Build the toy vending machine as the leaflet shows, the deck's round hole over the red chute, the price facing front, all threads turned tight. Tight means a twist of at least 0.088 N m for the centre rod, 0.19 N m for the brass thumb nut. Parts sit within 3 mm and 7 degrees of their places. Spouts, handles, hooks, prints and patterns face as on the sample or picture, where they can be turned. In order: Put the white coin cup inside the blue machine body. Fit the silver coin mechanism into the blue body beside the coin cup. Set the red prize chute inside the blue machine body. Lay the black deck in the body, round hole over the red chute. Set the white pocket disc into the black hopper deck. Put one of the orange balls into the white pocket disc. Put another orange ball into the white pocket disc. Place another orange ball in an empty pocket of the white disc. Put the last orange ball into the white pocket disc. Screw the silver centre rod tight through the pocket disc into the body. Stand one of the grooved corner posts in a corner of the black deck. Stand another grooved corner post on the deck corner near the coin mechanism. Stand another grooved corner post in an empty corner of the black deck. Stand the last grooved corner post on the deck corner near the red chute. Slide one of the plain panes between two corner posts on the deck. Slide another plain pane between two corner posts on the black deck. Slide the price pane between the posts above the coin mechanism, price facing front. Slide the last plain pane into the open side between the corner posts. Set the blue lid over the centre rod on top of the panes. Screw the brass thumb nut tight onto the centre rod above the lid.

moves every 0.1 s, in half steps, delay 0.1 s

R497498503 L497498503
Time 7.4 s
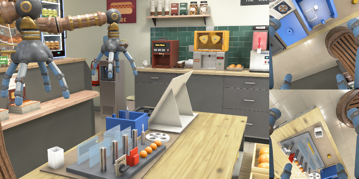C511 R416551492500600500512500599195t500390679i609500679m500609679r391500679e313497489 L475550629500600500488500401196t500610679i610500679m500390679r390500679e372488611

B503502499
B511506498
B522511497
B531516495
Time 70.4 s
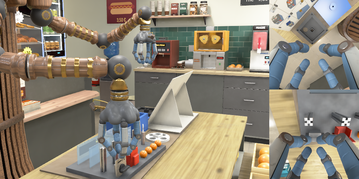C511 R488599483500600500596500527026t500477679i522500678m500523679r477500679e383521483 L517541695500600500461500408040t500530679i530500679m500470679r470500679e447512761

R499498504
R498496507
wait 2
R499498501
hold
R499500501
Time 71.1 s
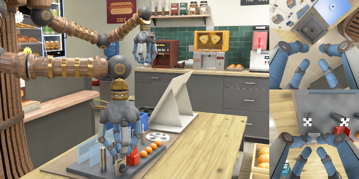C511 R488599483500600500596500527026t500477679i522500678m500523679r477500679e384521484 L517541695500600500461500408040t500530679i530500679m500470679r470500679e447512761

R497506503
R497512503
R497518503
R499522501
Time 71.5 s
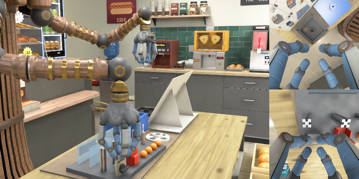C511 R488602484500600501596500527026t500477679i522500678m500523679r477500679e384522484 L517541695500600500461500408040t500530679i530500679m500470679r470500679e447512761

R497520500
R496514501
R497506503
hold
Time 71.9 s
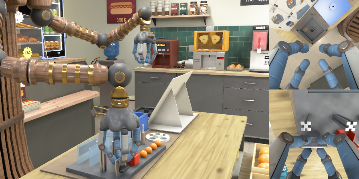C511 R488606483500600500596500527026t500477679i522500678m500523679r477500679e384524485 L517541695500600500461500408040t500530679i530500679m500470679r470500679e447512761

hold
Rt500502500i498500500m500497500r502500500
Rt500505500i496500500m500495500r505500500
Rm500495500
Rt500505500i495500500m500494500r505500500
Rt500505500i495500500m500494500r505500500
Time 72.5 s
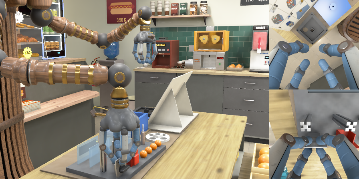C511 R488606483500600500596500527018t500482679i519500679m500519679r481500679e384524485 L517541695500600500461500408040t500530679i530500679m500470679r470500679e447512761

Rt500505500i495500500m500494500r505500500
Rt500505500i495500500m500494499r505500500
Rt500500499i495500500m500499499r501500500
Rt500504498i494500497m500493496r506500497
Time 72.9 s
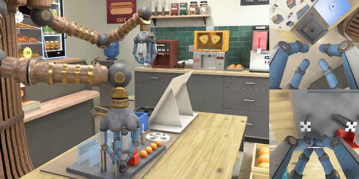C511 R488606483500600500596500527009t500486680i515500680m499514680r485500680e384524485 L517541695500600500461500408040t500530679i530500679m500470679r470500679e447512761

Rt500511493i485500490m501483490r516500490
Rt500517490i477501484m501474484r525500484
Rt500517489i476501483m501474482r526499482
R499494501i477501484m501475483r525499483
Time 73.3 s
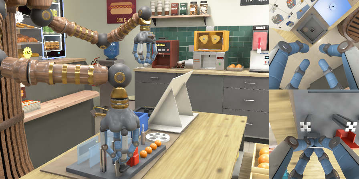C511 R488606483500600500596500527004t500488678i512499678m499512678r488500678e384524485 L517541695500600500461500408040t500530679i530500679m500470679r470500679e447512761

R499482501r524499484
R497468503i478502485
R496448501m502476484e507474490
R497434503e509466486
